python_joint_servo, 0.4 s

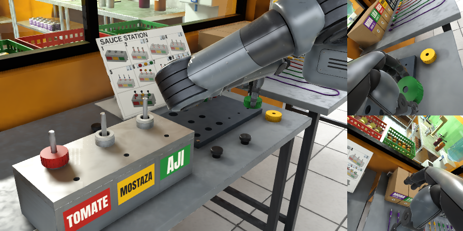R joints 12 79 31 132 74 -113 57, 432 -396 466, -1 0 -100, 90 -43 -1, 96, tips 17 -13 122, 29 106 123, 6 107 125, -18 107 121. L joints 48 40 -85 135 25 -61 42, 316 -96 116, 0 -1 -100, -38 92 -1, 49, tips 16 -12 124, 26 -77 125, 6 -77 125, -13 -41 59. Torso joints 691. Base. Camera -67 907 543, 51 -74 -43, -82 -58 3
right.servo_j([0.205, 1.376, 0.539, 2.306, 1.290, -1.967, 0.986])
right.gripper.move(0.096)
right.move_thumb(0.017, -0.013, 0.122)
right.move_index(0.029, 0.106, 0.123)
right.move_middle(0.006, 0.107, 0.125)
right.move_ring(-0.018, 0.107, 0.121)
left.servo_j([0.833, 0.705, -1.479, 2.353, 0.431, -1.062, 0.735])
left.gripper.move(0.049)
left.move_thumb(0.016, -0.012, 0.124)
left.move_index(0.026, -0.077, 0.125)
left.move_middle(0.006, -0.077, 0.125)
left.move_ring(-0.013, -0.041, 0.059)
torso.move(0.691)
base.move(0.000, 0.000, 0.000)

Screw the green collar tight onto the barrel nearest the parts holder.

left.servo_j([0.900, 0.891, -1.266, 2.471, 0.653, -1.137, 0.779])
left.gripper.move(0.034)
left.move_thumb(0.018, -0.029, 0.122)
left.move_index(0.025, -0.068, 0.124)
left.move_middle(0.006, -0.068, 0.123)
left.move_ring(-0.013, -0.042, 0.057)
